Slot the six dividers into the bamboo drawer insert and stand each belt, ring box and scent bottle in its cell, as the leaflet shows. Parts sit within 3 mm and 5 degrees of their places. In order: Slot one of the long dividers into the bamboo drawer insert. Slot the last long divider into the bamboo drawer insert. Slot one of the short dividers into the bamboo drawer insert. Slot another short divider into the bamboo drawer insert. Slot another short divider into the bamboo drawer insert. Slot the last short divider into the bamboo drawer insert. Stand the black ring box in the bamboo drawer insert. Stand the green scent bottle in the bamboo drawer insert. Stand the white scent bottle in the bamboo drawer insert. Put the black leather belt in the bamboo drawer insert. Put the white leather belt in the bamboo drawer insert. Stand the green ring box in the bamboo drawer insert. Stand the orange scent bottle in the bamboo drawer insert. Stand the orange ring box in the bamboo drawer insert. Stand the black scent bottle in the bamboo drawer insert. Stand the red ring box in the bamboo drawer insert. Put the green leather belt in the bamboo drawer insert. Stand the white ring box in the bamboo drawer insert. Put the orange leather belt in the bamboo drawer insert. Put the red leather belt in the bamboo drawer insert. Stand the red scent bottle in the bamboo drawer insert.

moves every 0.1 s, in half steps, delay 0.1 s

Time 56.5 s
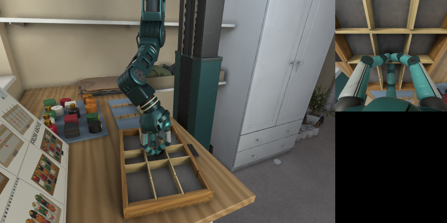C525 R492597383498600505404497527003t500491651i507504650m489506652e488511443

Rt500491502i511506503m495503501
R497500499t500497501i511506503
Ri511506503m499500500
R496498497i511507503
R496482497i512507504
R496462497i513507504
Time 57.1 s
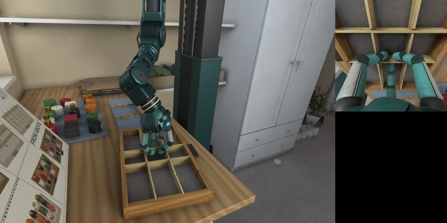C525 R493597383499600505404497527018t500482653i513507650m484509652e488511444

R497442499i506504503
R494430505500502500500t500501500i497498500
R472440528500514500500i494496499
R444462553500526500500i494497498
R428480569500532500500
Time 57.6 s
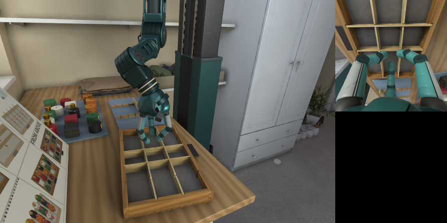C525 R489582386499600504406498534022t500482653i518511654m484509652e490512454

R423492573498534501500
R425498577498534501500
R426500579501534502500
R429502580501534502500
R431502580501534502500
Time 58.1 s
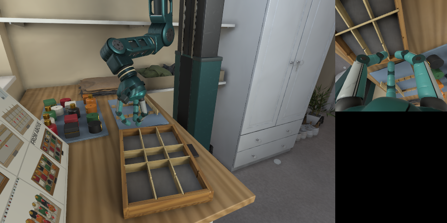C525 R471580404501600503418499558020t500482653i516509652m484509652e496511464

R432504582501534502500
R434504586501534502500
R438504588501536502500
R445506589502536504500
R463508589502536504500
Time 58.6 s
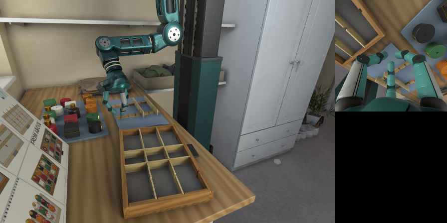C525 R453581428502600501443500582020t500482653i516509652m484509652e504511459

R479508590501536502500
R496508588501536502500
R511508587501536502500
R525508584503536501500
R536510583503536501500
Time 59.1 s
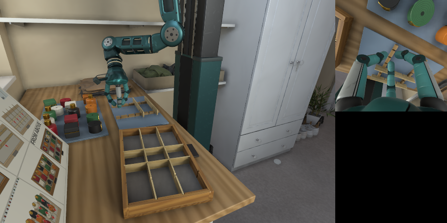C525 R451583451500600500472501596020t500482653i516509652m484509652e508510450

R545510578503536501500
R546510575503534501500
R544508567502532499500
R537508559502528499500
R528506546502520499500
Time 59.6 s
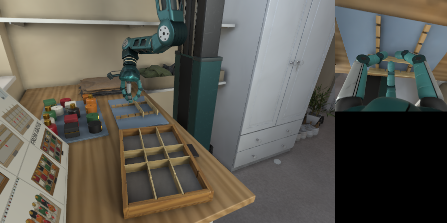C525 R462585470499600499503501600020t500482653i516509652m484509652e503509439

R522504534502514499500
R512502519502508499500
hold
hold
hold
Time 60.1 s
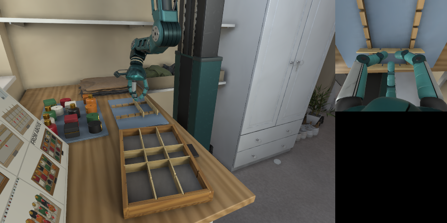C525 R466586476499600500512500599020t500482653i516509652m484509652e500510438

R499516498
R499530498
R499538498
R500540500
R500534500
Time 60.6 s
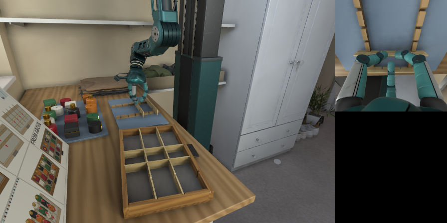C525 R465592475500600500512500599020t500482653i516509652m484509652e499510440

R500524500
hold
hold
R500500500
Rt500506500i496498500m503498501
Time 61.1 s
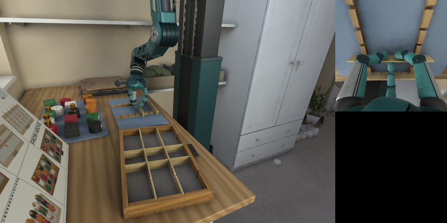C525 R465596475500600500512500599020t500482653i516509652m484509652e499510441

hold
Rt500506500i496497500m504498500
Rt500506500i495497500m505497500
Rt500506500m505497500
Rt500506500i495497500m503498500
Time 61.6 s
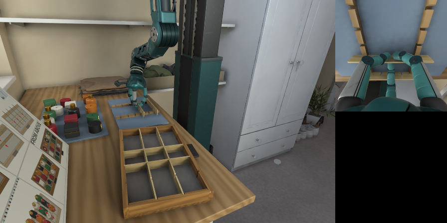C525 R465596475500600500512500599007t500490653i511506653m488507653e499510441

Rt500505499i495497500m500500499
Ri495497500
Rt500506497i495497497m508495496
Rt500512493i488493491m516491491
Rt500518489i482489485m523487486
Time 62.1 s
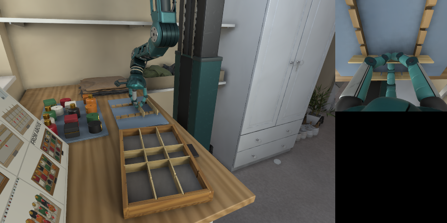C525 R465596475500600500512500599002t500493654i507504653m488507653e499510441

Rt500518489i481489485m523487485
R500492500
R500476500
R497462495500498500500
R491458482500490500500
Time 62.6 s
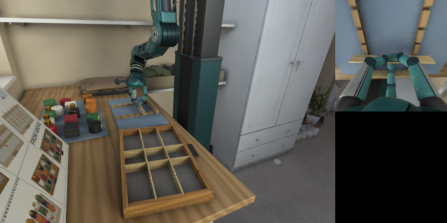C525 R465592475500600501511499599000t500494653i506503652m490506653e500510440

R481464467500480500500
R470474455498472501500
R464482444498466501500
R462486439500464500500
R466488434500464500500
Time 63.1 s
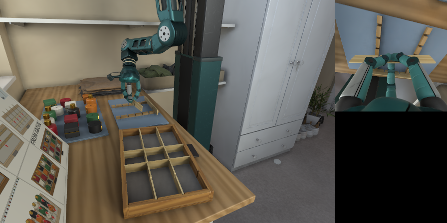C525 R457585463500600501486499599000t500494653i506503652m490506653e507509444

R470490430498464501500
R479492425498462501500
R488496421498462501500
R498502418498464501500
R507506418497464499500
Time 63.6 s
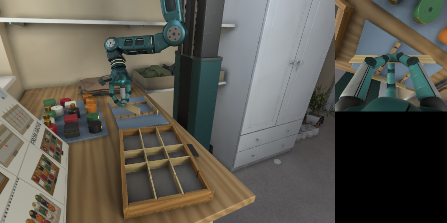C525 R453583445500600501457499590000t500494653i506503652m490506653e509510453

R518508417496462500500
R528508418496462500500
R537508420498464501500
R546508422498464501500
R553506428497464499500
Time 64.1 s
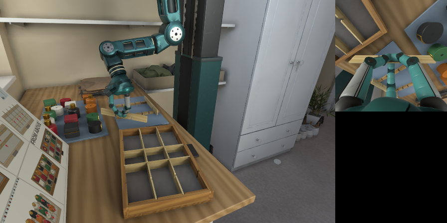C525 R461586422499600501427499568000t500494653i506503652m490506653e505510463

R562504432497462499500
R569500437497464499500
R576498443499464498500
R574498448499466498500
R568498454499470498500
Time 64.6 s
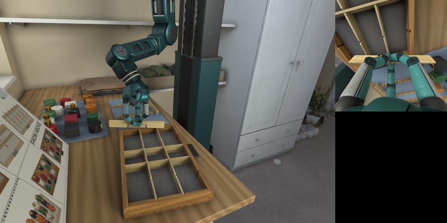C525 R479586406499600501409499541000t500494653i506503652m490506653e497511467

R557500462496476497500
R543504471496482497500
R528506481499490498500
hold
hold
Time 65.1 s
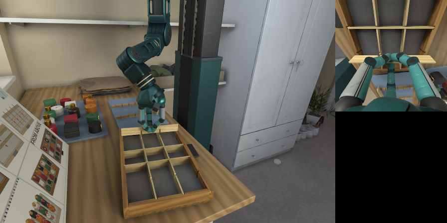C525 R489586399499600500404499528000t500494653i506503652m490506653e493512464

hold
R499510498502500504500
R501518497504502507500
R501518497
R499514498501502502500
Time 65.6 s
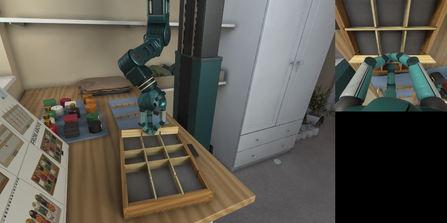C525 R489589399497600502404496528000t500494653i506503652m490506653e492512463

R499508498
R501504497
R501502502
R502500508
R503500505
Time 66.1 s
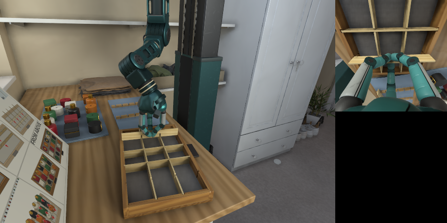C525 R489590399496600502404496529000t500494653i506504652m490506653e492512463

R504502500
R501506497502500495500
R498506496503500489500
R498506496503500489500
R500504496
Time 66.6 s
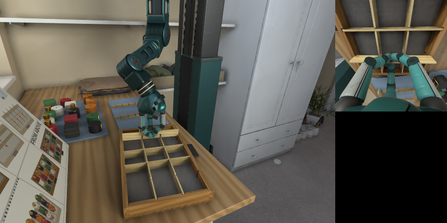C525 R489591399501600503404500529000t500494653i506503652m490506653e492512461

R499502503500500500500
R498504505t500516490i483490488m520488487
R497514504t500514492i485492490m518489489
R499524498
R499528498
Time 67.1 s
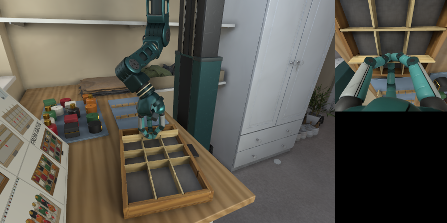C525 R489594399502600503404501529000t500494653i506504652m490506653e492512460

R499524498t500515492
R499514498
hold
R500502500t500516490i483490488m521488487
Rt500518489i481489486m522487485
